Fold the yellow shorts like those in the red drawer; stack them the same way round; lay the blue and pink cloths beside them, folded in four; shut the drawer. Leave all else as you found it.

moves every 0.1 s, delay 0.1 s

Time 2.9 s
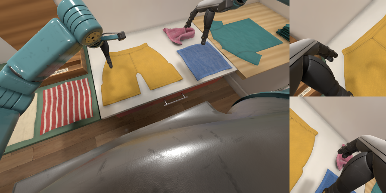C567 R557566351500600500462500592096t515488623i521606624m504606625e628530289 L461583335500600500539500408096t515512623i521394624m504394625e414556270 E478566

hold
B497499500
B490497500
B481493500
B471489500
B462486500
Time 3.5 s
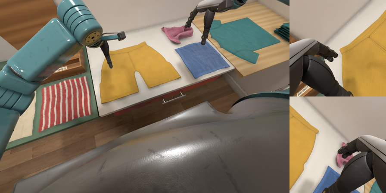C567 R557566351500600500462500592096t515488623i521606624m504606625e627529290 L461584335500600500539500408096t515512623i521394624m504394625e413556271 E478566

B454484500
B448482501
B443480501
B440478500
B438477500
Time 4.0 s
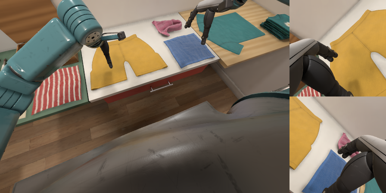C567 R557567351500600500462500592096t515488623i521606624m504606625e625530292 L461583335500600500539500408096t515512623i521394624m504394625e411556273 E478566

B437478500
B438478500
B440479500
B445480501
B450482501
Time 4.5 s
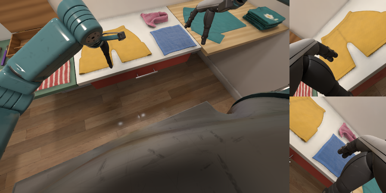C567 R557567351500600500462500592096t515488623i521606624m504606625e625530292 L461583335500600500539500408096t515512623i521394624m504394625e411556273 E478566

B457485500
B465488500
B474490500
B483493500
B492497500
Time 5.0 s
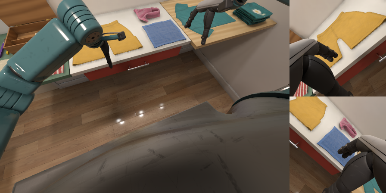C567 R557566351500600500462500592096t515488623i521606624m504606625e627530290 L461583335500600500539500408096t515512623i521394624m504394625e413556271 E478566

hold
hold
hold
hold
hold
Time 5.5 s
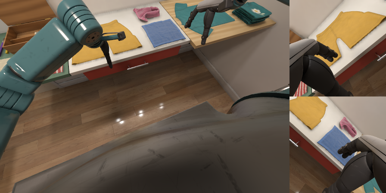C567 R557566351500600500462500592096t515488623i521606624m504606625e628530289 L461583335500600500539500408096t515512623i521394624m504394625e414556270 E478566

hold
E500499
E506486
E518459
E530430
E536414
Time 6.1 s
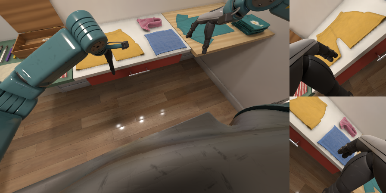C562 R562568347500600500465500594096t515488623i521606624m504606625e630531283 L465585335500600500535500406096t515512623i521394624m504394625e415558272 E480561

E533421
E522447
hold
hold
hold
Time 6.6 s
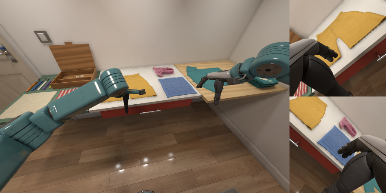C543 R577575334500600500478500598096t515488623i521606624m504606625e636538262 L479592335500600500522500402096t515512623i521394624m504394625e421565279 E488542

hold
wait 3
R499500500500501501500
R497502500499502504500
R493504500498503508500
R489506501497505512500
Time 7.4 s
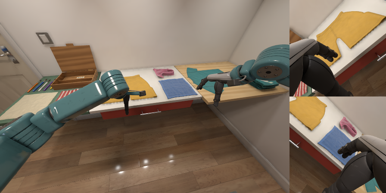C543 R576576334496600499480500598096t515488623i521606624m504606625e636539261 L479592335500600500522500402096t515512623i521394624m504394625e422565280 E488542

R485507502497508516500
R482507502495510520500
R479508501493512524500
R476507502491514527500
R473506503489516531500e499520500
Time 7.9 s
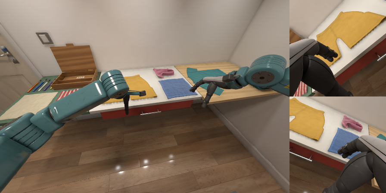C543 R566579334462592493496506600096t515488623i521606624m504606625e636544261 L479592335500600500522500402096t515512623i521394624m504394625e422565280 E488542

R471504504487518534500e498525500
R471503505484520538500e497528499
R472500507481521540500e496526499
R474499508478522543500e495528498
R476496510475522545500e494528498
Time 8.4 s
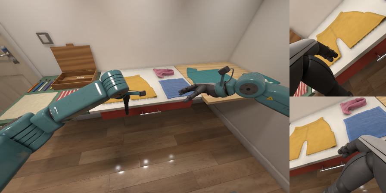C543 R549579337412547495516539591096t515488623i521606624m504606625e634556261 L479592335500600500522500402096t515512623i521394624m504394625e422565280 E488542

R480497511471522547500e492529498
R483497513468522548500e491529498
R487500514465521549500e489530498
R492503516463520551500e488530497
R496508516462519552500e486530497
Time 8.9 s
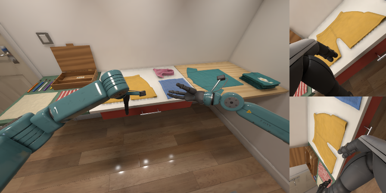C543 R540574345409470529488586550096t515488623i521606624m504606625e630571260 L479592335500600500522500402096t515512623i521394624m504394625e422565279 E488542

R498513515460517552500
R499518514460515553500
R499523512460514553500
R497528509460513553500
R496532507461512553500e481523497
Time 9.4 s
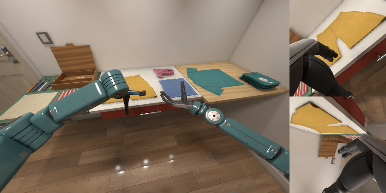C543 R541582354470452582419558504096t515488623i521606624m504606625e622586258 L479592335500600500522500402096t515512623i521394624m504394625e422565280 E488542

R494535503463510552500e479524496
R491536499466509551500e479522496
R488537497467509549500e479520496
R486536494469509547500e479518496
R484535491472509544500e480516496
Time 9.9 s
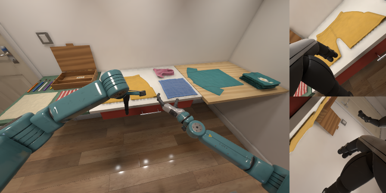C543 R538603355509507599404473511096t515488623i521606624m504606625e611598256 L479592335500600500522500402096t515512623i521394624m504394625e422565280 E488542

R483533489474509542500e481515497
R482529489477509539500e481513497
R482526488479509535500e482511497
R483523488482509531500e484510497
R485521488484508528500e485509497
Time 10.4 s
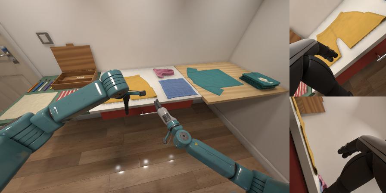C543 R529620349503554584446430546096t515488623i521606624m504606625e600606254 L479592335500600500522500402096t515512623i521394624m504394625e422565280 E488542

R486517489486507524500e487507497
R487514490489506520500e489506498
R489511491491506516500e491505499
R492508493493504512500e493504499
R495505496495503508500e495502499
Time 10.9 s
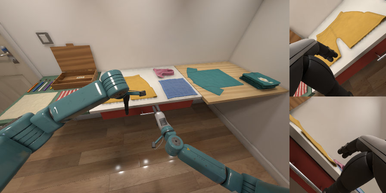C543 R522629343489569571481428567096t515488623i521606624m504606625e594610252 L479592335500600500522500402096t515512623i521394624m504394625e422565279 E488542

R497503497497502505500e497501499
R499501499
hold
hold
hold
R500502502t500506501i500494501m500494500
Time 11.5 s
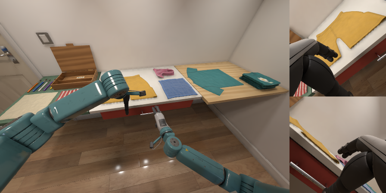C543 R520630342486571569487429570096t515488623i521606624m504606625e593610252 L479592335500600500522500402096t515512623i521394624m504394625e422565279 E488542

R499503504t500511501i500489501m500488500
R498505506t500511501i500488501m500488500
R498506507t500512500i500488500m500488500
R498507508t500512500i500489500m500488500
R498507509t500512500i500489500m500488500
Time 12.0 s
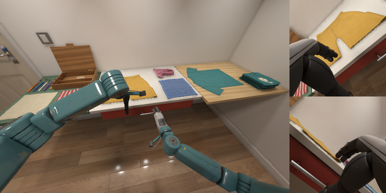C543 R520632345486571569486429570072t515503624i521589626m504591625e591611253 L479592335500600500522500402096t515512623i521394624m504394625e422565280 E488542

R498508509t500512500i500489500m500488500
R498508509t500511500i500489500m500488500
R498507508t500510500i500495500m500493500
R498507508t500502500i500494500m500495500
R498507509t500502500m500497500
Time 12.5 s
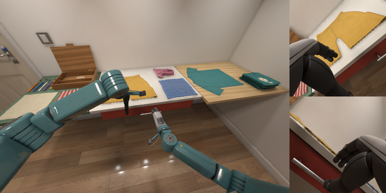C543 R519636349486571569486429570040t515520625i521575626m504574625e588611255 L479592335500600500522500402096t515512623i521394624m504394625e422565279 E488542

R498507509500499499500m500499500
R498507508t501512498i500493498m500496499
R498507508t500501500i500499500m500499500
R498508509t499500500i500501500
R498508509t499497501
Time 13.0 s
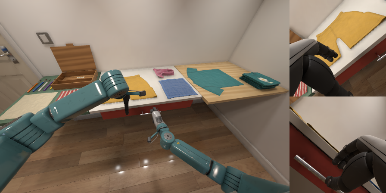C543 R518640354486571569485429569030t516524624i521569625m504571625e585612258 L479592335500600500522500402096t515512623i521394624m504394625e422565280 E488542

R498507508
R498507508i500501500
R498506507
R499506506
R499504505
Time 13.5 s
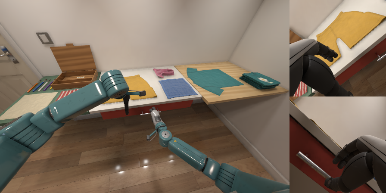C543 R516644358486571569485430569034t515522625i521571625m504571625e581612260 L479592335500600500522500402096t515512623i521394624m504394625e422565279 E488542

R499503504
hold
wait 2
R500501501
R500503503
R500503504
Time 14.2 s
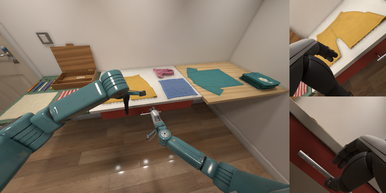C543 R516645359486571569485430569034t515522625i521571625m504571625e580612262 L479592335500600500522500402096t515512623i521394624m504394625e422565280 E488542

R500504504
R499504504
R499504504
R499504504
R499504504
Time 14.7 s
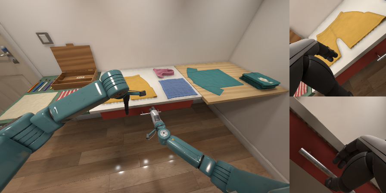C543 R516647361486571569485430569034t515522625i521571625m504571625e578612263 L479592335500600500522500402096t515512623i521394624m504394625e422565279 E488542

R499505504
R499504504501501501500
R499504504
R500504504500500500500
R500504504
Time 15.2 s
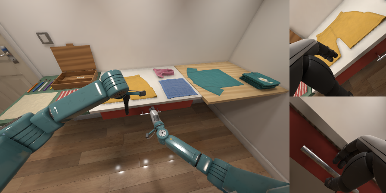C543 R515649363486570570487429569034t515522625i521571625m504571625e575612264 L479592335500600500522500402096t515512623i521394624m504394625e422565280 E488542

R499504504500500500500
R499504504
R499503503
R500502502
hold
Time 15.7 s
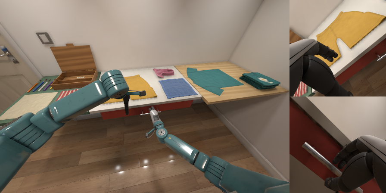C543 R515651365486570570486429569034t515522625i521571625m504571625e574611266 L479592335500600500522500402096t515512623i521394624m504394625e422565279 E488542

R500500500
hold
Rt500502500m500499500
Rt500506500i500495500m500495500
Rt500506500
Rt500506500i500495500m500495500
Rt500505500i500495500m500495500
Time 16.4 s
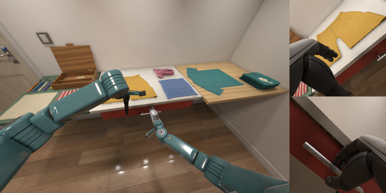C543 R515651366486570570486429569026t515527625i521568625m504567625e574611266 L479592335500600500522500402096t515512623i521394624m504394625e422565279 E488542

Rt500505500i500495500m500495500
Rt500505500i500495500m500495500
Rt500505500i500495500m500495500
Rt500506500i500495500m500495500
Rt500506500i500499500m500500499
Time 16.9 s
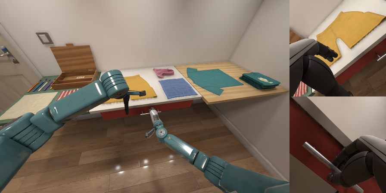C543 R515651366486570570486429569012t515534625i521561626m504561626e574611266 L479592335500600500522500402096t515512623i521394624m504394625e422565280 E488542

Rt500506499m500501499
Rt501509497i500493498m500495498
Rt502522490i499482493m500488496
Rt504533482i498474488m501484494
Rt505535480i498474487m501485493
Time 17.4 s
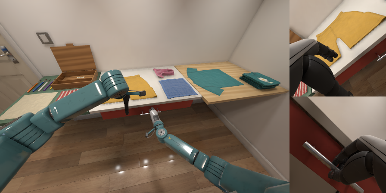C543 R515652366486570570486429569005t515539624i521559626m504559625e574611266 L479592335500600500522500402096t515512623i521394624m504394625e422565279 E488542

hold
Rm500486493
Rt504531482i498475487
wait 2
R500495496t504532481i498476488m500489493
R501495493
R502495488
